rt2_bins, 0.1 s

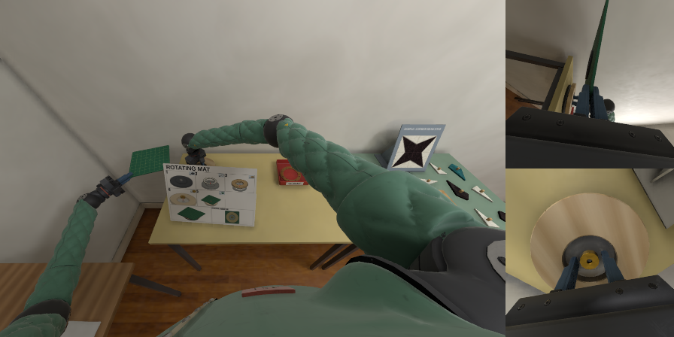R 886 128 40, 0 0 -100, -65 76 0, 43. L 880 490 87, 65 -76 0, 0 0 100, 5. Base. Head -14 48. Camera 143 -13 814, 64 -17 -75, -25 -97 1

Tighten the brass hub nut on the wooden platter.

0 128 128 128 128 128 128 156 128 128 128 128 128 128 255 128 128 128 128 128
